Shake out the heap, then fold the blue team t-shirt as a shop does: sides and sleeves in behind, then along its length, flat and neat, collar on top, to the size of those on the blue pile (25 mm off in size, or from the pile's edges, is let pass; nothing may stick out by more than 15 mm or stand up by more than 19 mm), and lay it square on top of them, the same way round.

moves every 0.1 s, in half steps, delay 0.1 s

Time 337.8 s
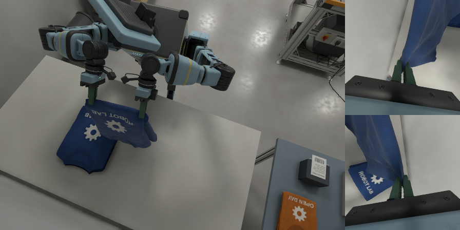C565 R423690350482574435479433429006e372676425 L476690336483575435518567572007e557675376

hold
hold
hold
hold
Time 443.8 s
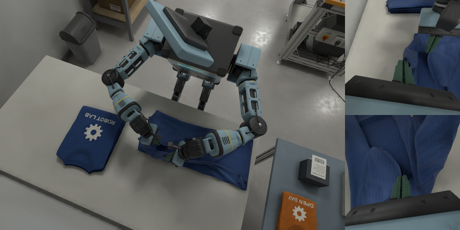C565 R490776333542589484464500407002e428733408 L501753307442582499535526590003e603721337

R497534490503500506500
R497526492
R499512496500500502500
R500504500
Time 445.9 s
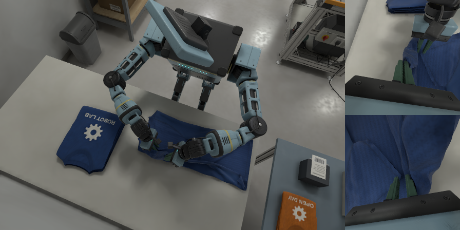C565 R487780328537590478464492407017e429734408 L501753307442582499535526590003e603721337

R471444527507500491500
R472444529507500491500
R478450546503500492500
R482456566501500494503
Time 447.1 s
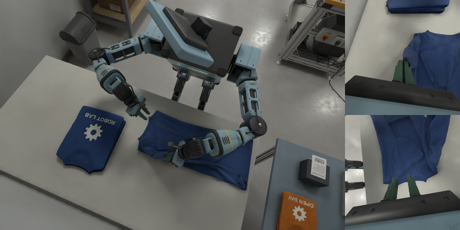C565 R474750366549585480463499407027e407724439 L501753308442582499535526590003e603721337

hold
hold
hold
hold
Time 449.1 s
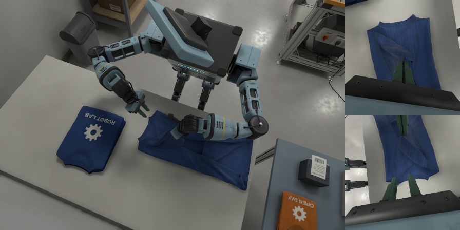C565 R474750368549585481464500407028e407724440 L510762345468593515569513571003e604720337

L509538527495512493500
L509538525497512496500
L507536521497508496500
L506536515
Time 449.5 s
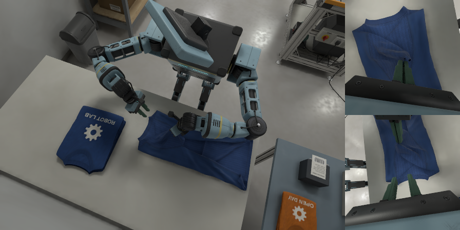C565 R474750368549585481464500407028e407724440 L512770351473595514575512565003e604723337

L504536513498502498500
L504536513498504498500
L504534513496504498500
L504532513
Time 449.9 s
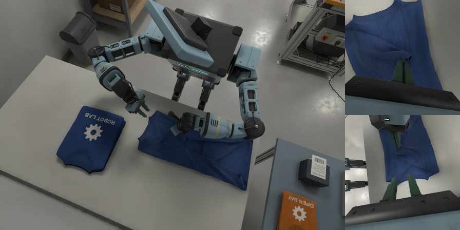C565 R474750368549585481464500407028e407724440 L513778353475596513577512562003e603726337

L503520508
hold
hold
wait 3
L495502507
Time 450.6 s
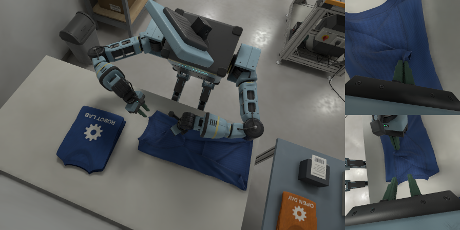C565 R474750368549585481464500407028e407724440 L514781355476596512577512562003e603728338

L490506515500496500500
L487508521
L488508519500496500500
L492510513
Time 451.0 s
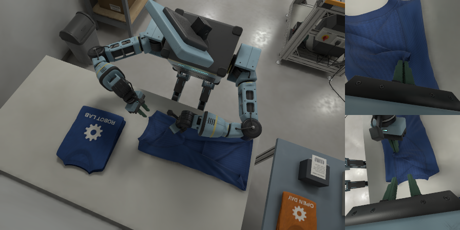C565 R474750368549585481464500407028e407724440 L512783358475596511576512564003e601729338

L497514508
hold
hold
L500500500
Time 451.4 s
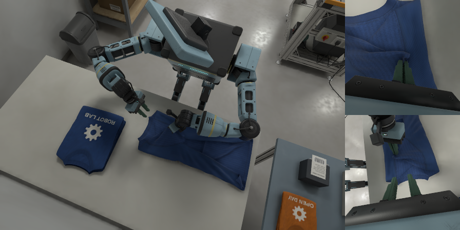C565 R474750368549585481464500407028e407724440 L511785359475596511576512564003e600730338

hold
L500500500500500500506
hold
L502500502500500500513
hold
L503500504
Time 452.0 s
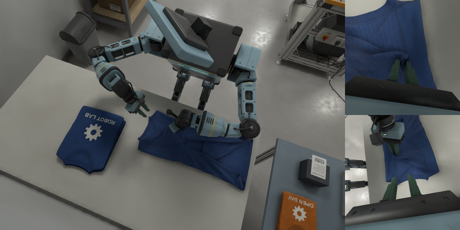C565 R474750368549585481464500407028e407724440 L511785359475596511576512564016e600730338

L507502509504498499500
L510502515508496497497
L510502517513494496509
L510500519513496496500
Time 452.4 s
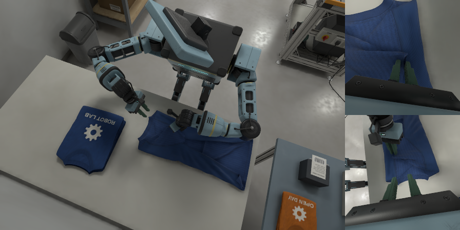C565 R474750368549585481464500407028e407724440 L513785362476596514574508566013e601731338

L510500517513496496500
L514498516510494497505
L524476505510488501500e532484498
L531450492507480505503e551474498
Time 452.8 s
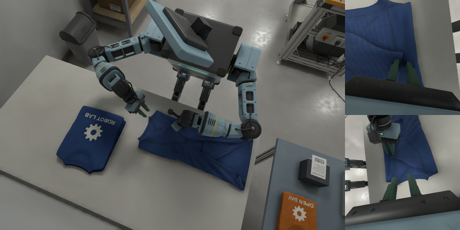C565 R474750368549585481464500407028e407724440 L516784365478595522571501570020e602732338

L536436484505476507500
L538436483505478507505
L538436483507478507500
L539438481507476507500
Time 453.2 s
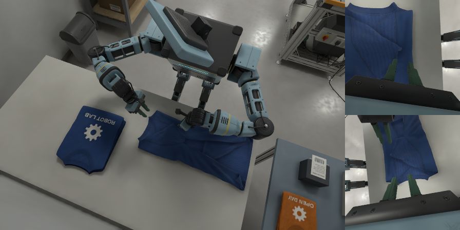C565 R474750368549585481464500407028e407724441 L523771362469593521559501581028e615727338

L545440475505476507500
L554442468505478507500
L559442465505478507500
L554446466503478506500
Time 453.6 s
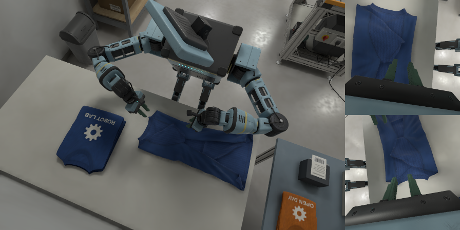C565 R474750368549585481464500407028e407724441 L534758356460590519544500590028e630722341

L535468480501488504500
L511490493502496502500
hold
hold
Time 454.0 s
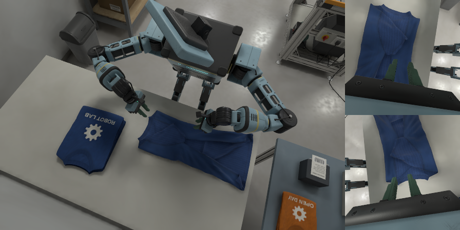C565 R474750368549585481464500407028e407724441 L540752353456588517536500593028e640719345

B500501501
B502504506
B505509516
B508515528
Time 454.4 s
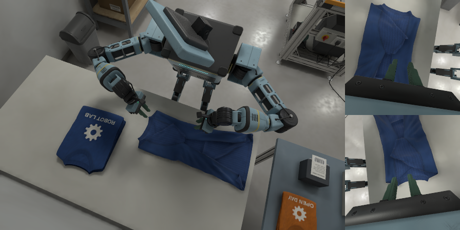C565 R476749366549585481465500406028e407724439 L542752352456588516535500594028e641719345

B511521538
B514527547
L502500498 B516531555
B516534560
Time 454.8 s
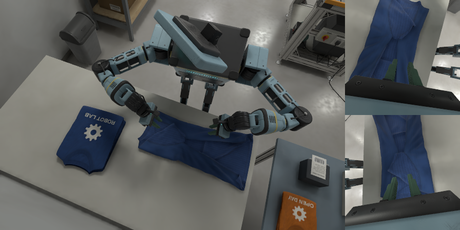C565 R495749349551585487477500403028e417724417 L563752343455588511523500597028e659719349

B517536563
B518536565
B517536564
B516534561
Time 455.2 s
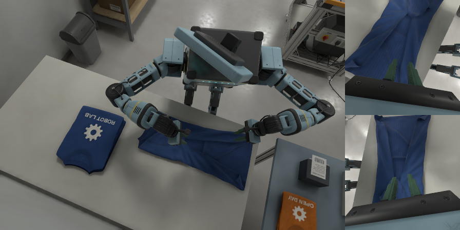C565 R530750328553585498496500400028e439724380 L597752335453588502504500600028e690719359

B515531555
B513526548
B511522539
B509516529
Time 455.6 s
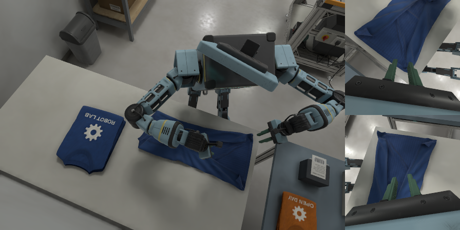C565 R561750316552585506512500401028e465724352 L627752334453588495488500599028e715719373

B505510517
B502503507
hold
hold
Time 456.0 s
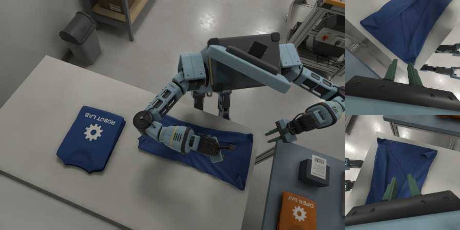C565 R570749314552585508516500401028e475724343 L635752335453588492484500599028e724720379

hold
hold
hold
hold
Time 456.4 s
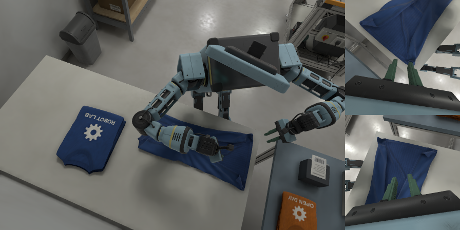C565 R569749314552585508516500401028e474724343 L634752335454588493484500599028e723719379

R504502497500502500500 L498502500500502500500
R527512479501512506500 L491510505499512494500
R549522460501522510500 L483520508499522490500
R558526451501526512500 L479524507499528488500
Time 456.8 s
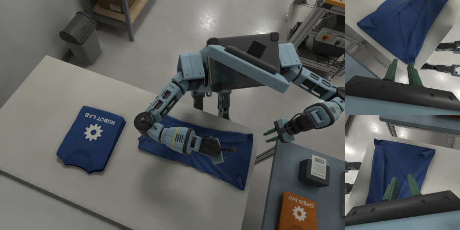C565 R573751311550586506510501401028e477724341 L633753335456590495490501599028e723720377

R559528449501528512500 L477524509497528488503
R561528449500530514500 L478522511498528486500
R560526451500530514503 L478522511500528486500
R561526449501528512500 L479522507499528488500
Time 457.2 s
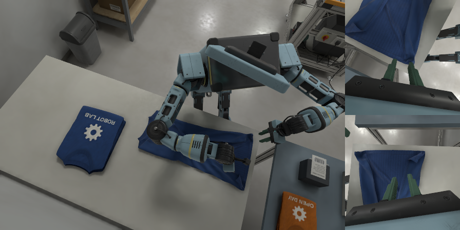C565 R586757300541591497489502401029e492724331 L628758337465594502511502599031e717721370

R559528449499528512500 L479524507497528488500
R558528451499528512500 L479524509497528488500
R556524454499526512500 L481520510497526488500
R534514472499516508500 L489512505499516492500
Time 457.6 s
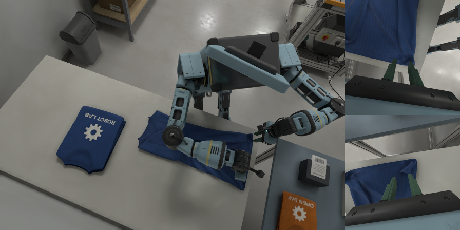C565 R599763289532594490468501405031e509723325 L623764339475596508532501595031e709721362

R511504489500506502500 L496504501
hold
hold
hold
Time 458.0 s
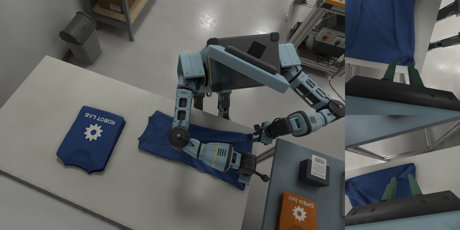C565 R602764287529595489464500407031e516723323 L622765340478597509536500593031e707722360

hold
R498504500500488504500 L498502500500494500500
R496506498499474508500 L498506502500490498500
R496506498499470510500 L498508504500488498500
R496506498499470510500 L496508501498488498500
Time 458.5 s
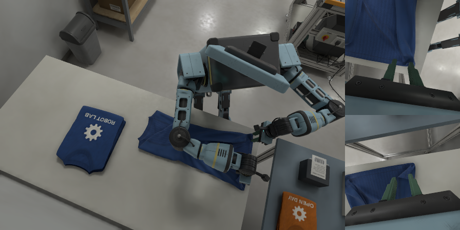C565 R602765287527596491472499404031e517723323 L622765340478597508533500595031e707722360

R497506496499468510500 L496508501498488498500e498494498
R497506496499468510500e514486498 L496508503500488498500
R495506495499470510500 L498506502500488498500
R496506498499470510500 L498508502500488498500
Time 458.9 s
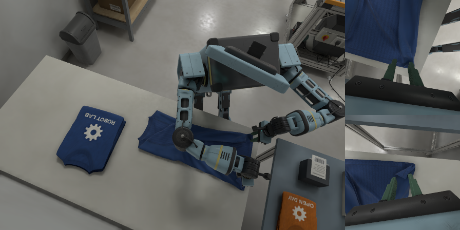C565 R601767286522597496496497400031e520721322 L621767340479598505524500597031e706721360

R496506498499470510500 L498508502500488498500
R497506496497470510500 L498508502500488498500
R495506495497470510500 L498508502498486498500
R495506495499470510500 L496508503498488498500
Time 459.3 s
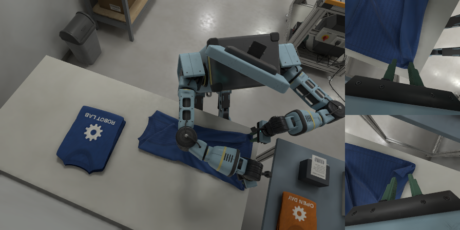C565 R600768285515599499519496402031e524720322 L621769341480598504515499599031e706722359

R495506495499470510500 L496506503500488498500
R497506496499470510500 L498506502500488498500
R497506496499470510500 L498508502500488498500
R495506495499470510500 L498508504500488498500
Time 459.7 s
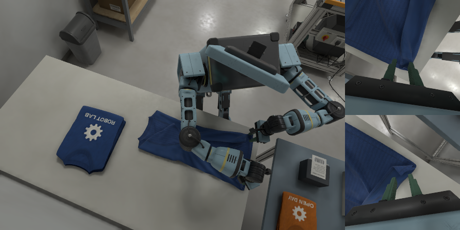C565 R599769284508600500541497409031e527719322 L620770341481598501505500600031e705722359

R495506495499470510500 L498508504500488498500
R497506496499470510500 L498508502498488498500
R496508498499468506500 L498508500
R498508502498468502500 L500508500500498500500
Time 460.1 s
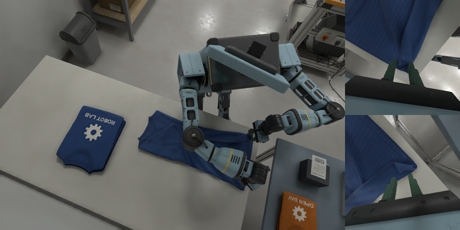C565 R598771283501600500561500421031e531718322 L620772342483598499496500600031e704723358

R500510502498468502500 L500508500
R502510502500466502500 L500510500
R501510504500466500500 L500510500
R500510504500468500500 L500508500
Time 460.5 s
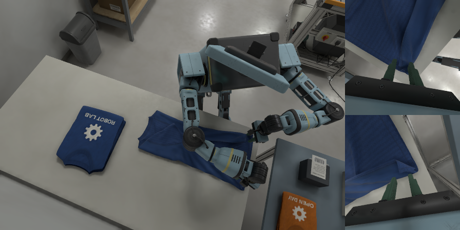C565 R598773284500600499579500438031e531719322 L620774342483598499495500600031e704724358

R498512504500468500500 L500508500
R500512502498468500500 L500508500
R500510502498468500500 L500508500
R500510504500468502500 L500508500
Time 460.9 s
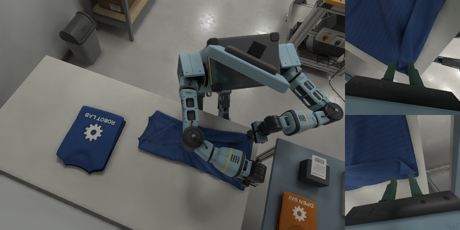C565 R598775284500600498591499459031e530720322 L620776342483598499495500600031e704725358

R500510504500468502500 L500510500
R500510502500466500500 L500510500
R500510502500466500500 L500508500
R500510504498468500500 L500508500
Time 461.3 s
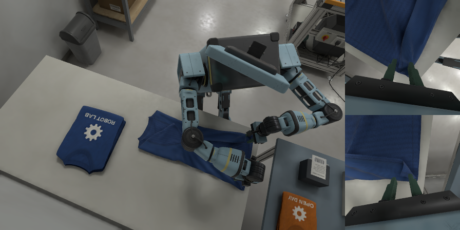C565 R598777285500600498599499483031e529721322 L620778342483599499495500600031e704726359

R501510504498468502500 L502508500
R500510502500470502500 L500510500
R502514502500482500500 L500514500
R500520500500494500500 L500520500
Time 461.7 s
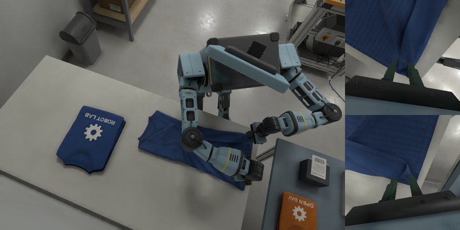C565 R598779286500600497600500507031e529722322 L620779342483599499495500600031e704727359

R500522500 L500522500
R500522500 L500522500
R500522500 L500522500
R500520500 L500520500
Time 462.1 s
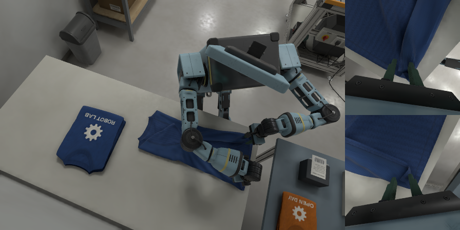C565 R598784286500600497600500510031e529724322 L620784342483599499495500600031e704730359

R500512500 L500512502
hold
L500500500
hold
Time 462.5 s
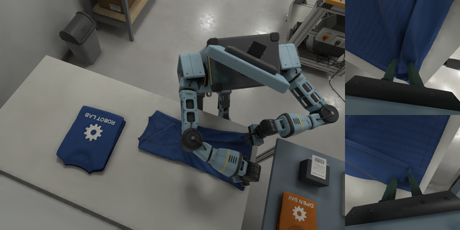C565 R598787286500600497600500510031e529725322 L620787342483599499495500600031e704731360

hold
hold
hold
R498500500
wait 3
R500502500 L500502500
R502504500500500500492 L500504500500500500495
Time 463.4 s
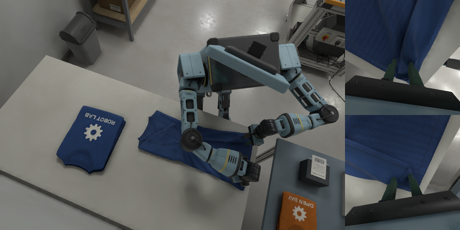C565 R598786286500600497600500510031e529725322 L620787342483599499495500600031e704731360

L500504502
R504502500500500500490 L500502504500500500490
R504500500 L500500504e498492498
R506500501500500500496 L500500504500500500497
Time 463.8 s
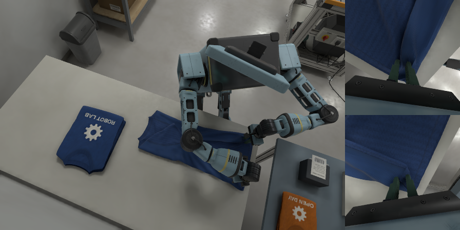C565 R598787286500600497600500510018e529726322 L620787342483599499495500600017e704732360

R506500501 L499500506
R506500501500500500495 L501502506500500500495
R504500500 L501502506
R504500500500500500497 L500500504500500500497
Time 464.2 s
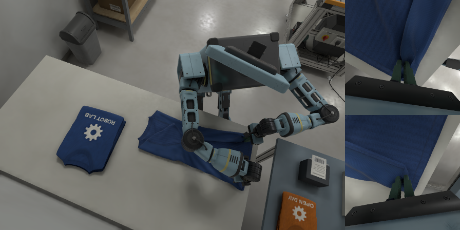C565 R599787286500600497600500510009e531726322 L620787343483598499495500600008e704731360

R506502501 L499500506
R506502501 L499500506
R506500501
R504500500 L500500504
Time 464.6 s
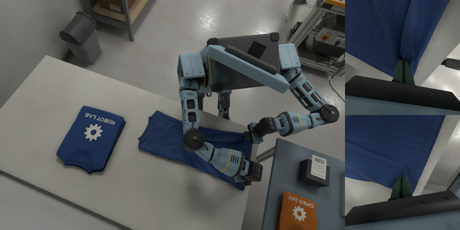C565 R600787286500600497600500510003e532726322 L619787344483598499495500600003e704731360

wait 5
L500502500
hold
hold
hold
L499486490498506504500
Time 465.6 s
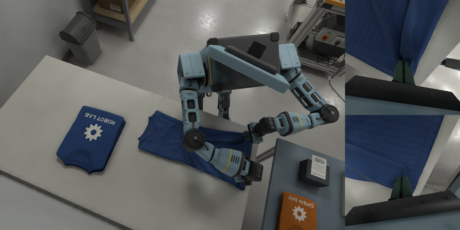C565 R601787286500600497600500510003e532726322 L619787345483598499495500600003e704731360

L498474480493514505500
L499468474491516507500
L499468476491516507500
L499466476491516507500
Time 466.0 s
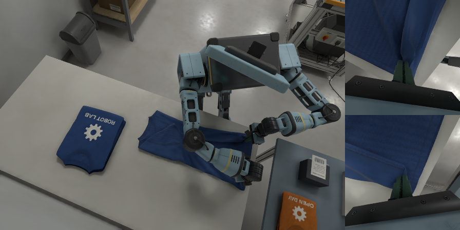C565 R601787286500600497600500510003e532726322 L619783341479598497503504600003e706729360

L499466474491516507500
L499468474491516507500
L499470476491516507500
L500482486
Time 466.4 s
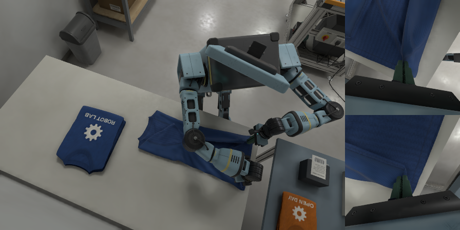C565 R601787286500600497600500510003e532726322 L619776336474596493515511598003e707726361

L499494496498504502500
hold
hold
hold
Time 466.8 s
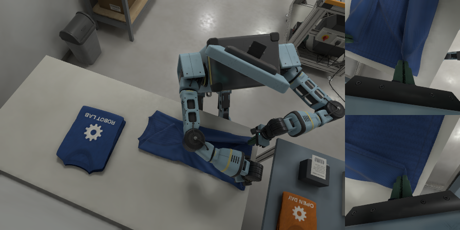C565 R601787286500600497600500510003e532726322 L619773334471595492519514597003e708725362

hold
L499512492498504500500
L498522484494510501500
L496526479492512501500
L496526479490512501500
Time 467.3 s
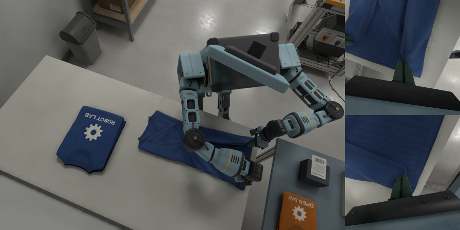C565 R601787286500600497600500510003e532726322 L619776332471595490524517596003e708727361

L494526481492512501500
L494526481492510501500
L494526481490510501500e496506498
L496524483492510501500
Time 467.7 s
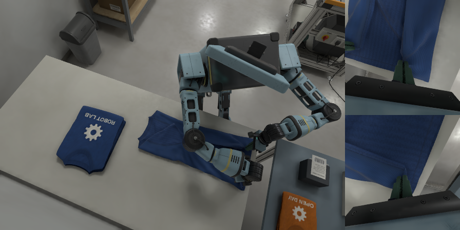C565 R601787286500600497600500510003e532726322 L617782328469594487531523592003e707730361

L499514488496506501500
L500506496498502500500
hold
hold
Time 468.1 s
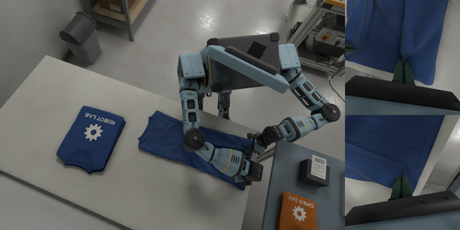C565 R601787286500600497600500510003e532726322 L617785326469594485535526590003e706731361

hold
hold
L497498488
L493496475
L491496471
